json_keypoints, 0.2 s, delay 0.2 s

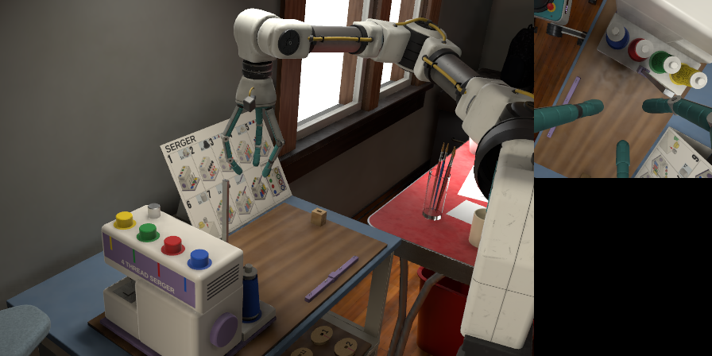R 533 -250 1128, 0 0 -100, 97 -25 0, 50, tips 0 -31 200, 27 15 200, -27 16 200. Base. Camera 67 786 1668, 35 -83 -44, -91 -41 4
{"arm": {"points": [533.6, -250.3, 1248.5, 499.7, -241.0, 1128.6, 567.2, -258.5, 1128.4], "thumb": [0.0, -31.2, 199.7], "index": [27.2, 15.5, 199.6], "middle": [-27.2, 15.5, 199.6]}, "base": [0.0, 0.0, 0.000]}

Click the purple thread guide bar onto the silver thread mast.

{"arm": {"points": [470.3, -311.1, 1164.7, 435.4, -302.7, 1045.0, 503.1, -319.6, 1044.4], "thumb": [0.0, -31.3, 199.9], "index": [27.4, 15.3, 199.6], "middle": [-27.4, 15.4, 199.6]}, "base": [-0.1, 0.0, 0.000]}
